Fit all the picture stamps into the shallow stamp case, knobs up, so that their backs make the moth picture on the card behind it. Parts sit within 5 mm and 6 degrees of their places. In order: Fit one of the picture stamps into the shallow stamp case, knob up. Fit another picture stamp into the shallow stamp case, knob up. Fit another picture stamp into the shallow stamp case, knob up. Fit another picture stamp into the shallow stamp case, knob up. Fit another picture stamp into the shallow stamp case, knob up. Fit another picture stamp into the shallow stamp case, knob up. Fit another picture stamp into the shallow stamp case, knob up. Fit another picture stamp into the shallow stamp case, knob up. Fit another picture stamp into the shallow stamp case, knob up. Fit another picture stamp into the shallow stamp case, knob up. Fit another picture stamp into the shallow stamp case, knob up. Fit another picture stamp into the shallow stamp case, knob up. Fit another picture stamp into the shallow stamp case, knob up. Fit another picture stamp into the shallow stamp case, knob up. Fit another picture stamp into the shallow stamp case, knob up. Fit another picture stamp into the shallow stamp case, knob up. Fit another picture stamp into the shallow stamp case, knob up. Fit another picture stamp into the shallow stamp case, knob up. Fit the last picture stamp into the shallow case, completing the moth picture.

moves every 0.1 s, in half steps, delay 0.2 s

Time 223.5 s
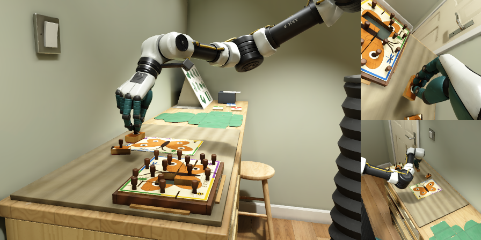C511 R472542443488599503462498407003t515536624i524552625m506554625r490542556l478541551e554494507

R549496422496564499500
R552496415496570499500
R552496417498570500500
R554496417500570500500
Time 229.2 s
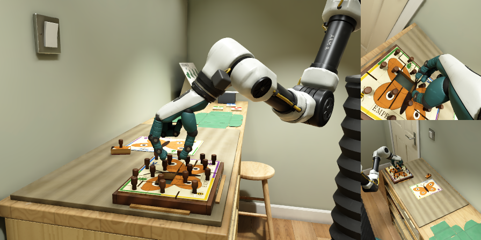C511 R495548408498600506400497506026t515526624i524567625m506568625r490540566l478539560e583528447

R436494605497460496500
R436496603498460498500
R436496603496460499500
R436498605495460497500
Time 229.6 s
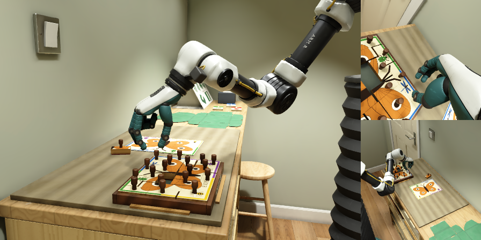C511 R484549426499600504402499483026t515526624i524567625m506568625r490540566l478539560e570523476

R436496603495460497500
R437498599496462499500
R440500594496464501500
R451506578498470500500
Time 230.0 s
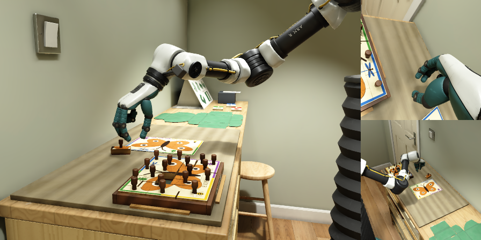C511 R469549449500600502412501453026t515526624i524567625m506568625r490540566l478539560e559505502

R464510559498478500500
R480512534498486500500
R493510516500492500500
R500506502
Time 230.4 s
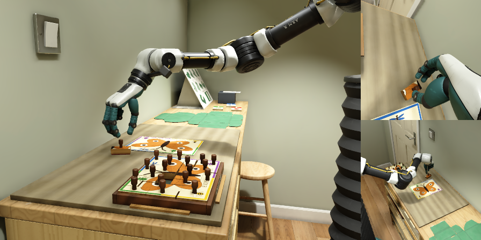C511 R459551464500600500422500438026t515526624i524567625m506568625r490540566l478539560e554495506

R504502499
hold
hold
R500506500t500504500i500496500m500495500
R498518498
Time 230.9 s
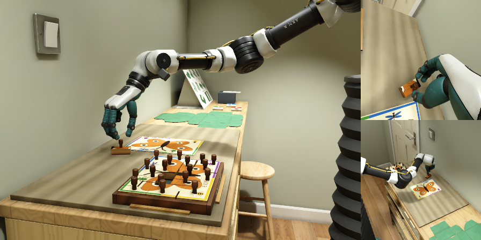C511 R459552465500600500423500436026t515526624i524567625m506568625r490540566l478539560e553495505

R500522498i500496500m500495500
R504518497t500503500i500495500m500495500
R504508499t500503500m500495500
Ri500495500m500495500
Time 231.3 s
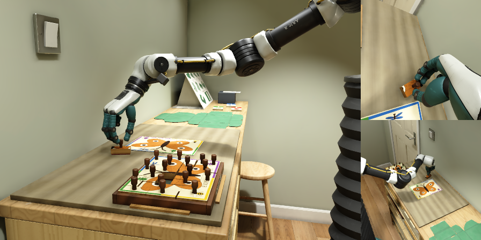C511 R458556465500600500423500436018t515530624i524563625m506562625r490540566l478539560e553497502

Rt500503501i500495500m500495500
Rt500503501i500495500m500495500
Rt500504500i500495500m500495500
Rt500506500i500494500m500495500
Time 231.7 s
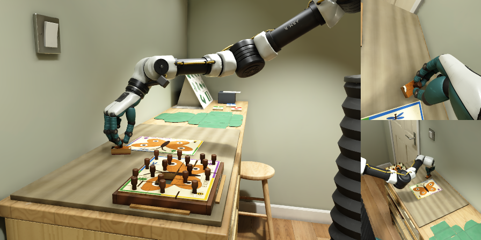C511 R458557465500600500423500436009t515533624i524557625m506556626r490540566l478539560e553498501

Rt500505499i499498499m500498499
R504494499t501509497i498497498m500497497r500500498l501501498
R504484499t501513495i498496497m500496496r500500497
R502470500i499494498m500495497l501501497
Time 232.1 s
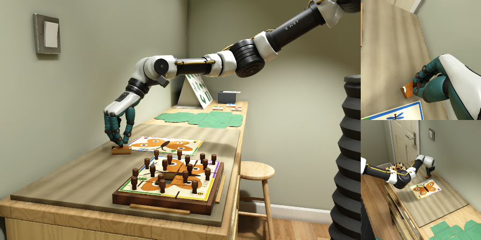C511 R458557465500600500423500436004t515535625i524555626m506553626r490540566l478539560e553498501

R502450498i499492497r500500497
R505438495500504500500m500494498r500500497l500500498
R510436486500512500500l500500498
R518448476500520500500r500500497l500500498
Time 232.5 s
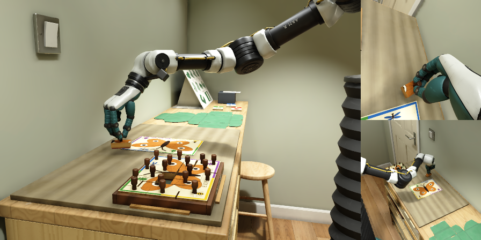C511 R458551465500600500423500436002t515537624i525556626m506553625r490540563l479540556e553496504

R527466458500534500500
R534482443500546502500m499496498r500501497l500501498
R540494430500558502500
R543496425500564502500
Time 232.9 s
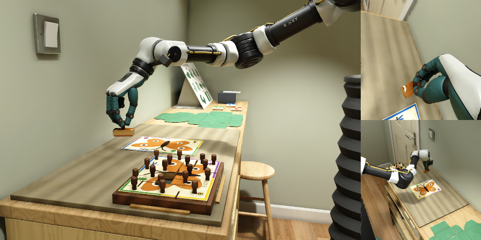C511 R461543461500600500416500446002t515537624i525555625m507553625r490540560l479540554e554492509

R544496421500568502500r500501498l500501498
R544496421500568502500
R544496421500568502500
R544498421500568502500r500501499
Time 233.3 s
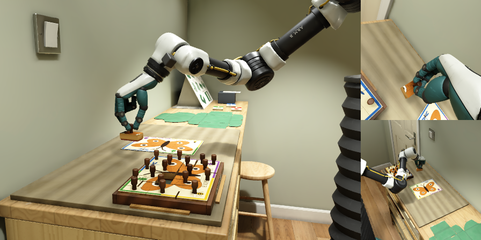C511 R468542447499600501401499485002t515537624i525555625m506552625r490541558l478541552e559508497

R545498423502566502500
R546498420502566502500
R546498420500566502500
R546498420500566502500
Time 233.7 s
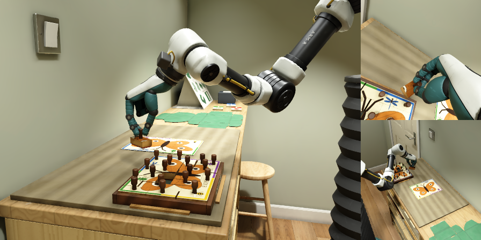C511 R477542432497600501405497530002t515537624i525555625m506552625r490542556l478542551e565521467

R545498423500566500500
R545496425498566500500
R542496429498562502500
R537496438498554502500
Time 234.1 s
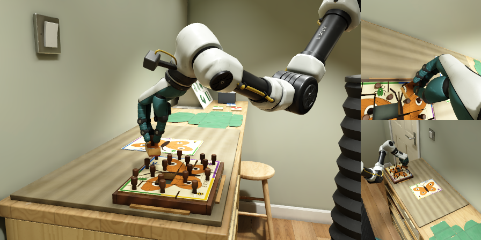C511 R487542415497600502432497573002t515537624i525555625m506552625r490542556l478542551e570519441

R528502452500542500500
R521510470500528500500
R512522486498514500500
R507530495498506500500
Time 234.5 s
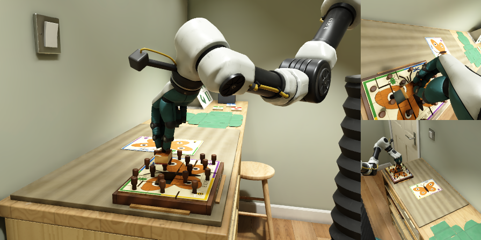C511 R493543404497600503460496592002t515537624i525555625m506552625r490542556l478542551e570510425

R504530499
R504524499
R502512500
R502502500
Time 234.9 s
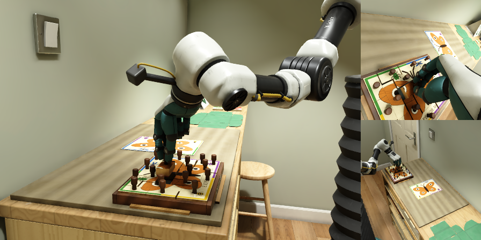C511 R494549402497600502464497593002t515537624i525555625m506552625r490542556l478542551e570509423

Rt502511497i497492497r499501500
hold
hold
R502496502500502500500
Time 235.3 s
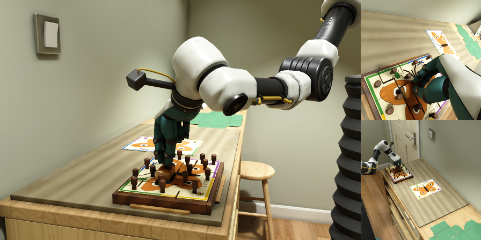C511 R494550402497600502464497593002t515537624i524555625m506552625r490543556l478542551e570509424

R502498502500506498500
R504500501502506498500
R504502501
R504504499
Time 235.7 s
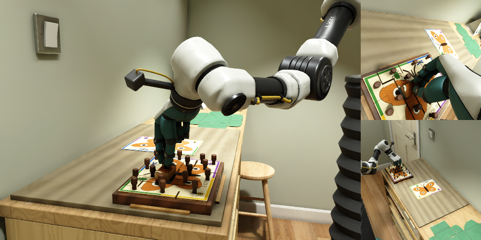C511 R494550402498600502466497594002t516537624i524556626m506552625r489543556l478542551e570509423

R502506500
R502508500
R502506502
R502506502
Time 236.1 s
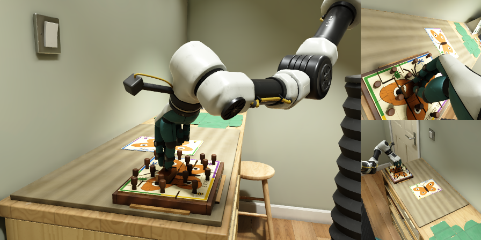C511 R494552402498600503467497594002t516537624i524556626m506552625r489543556l478542551e569508423

R504508501t500511497i498491497m500497499
R504510499
R504508499
R502504500
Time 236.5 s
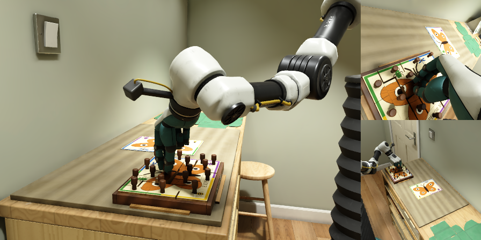C511 R494554403498600503467497594002t515537625i524556626m506552625r489543556l478542551e569508423

R502500500
hold
hold
Rt500505498i499495498m500498499
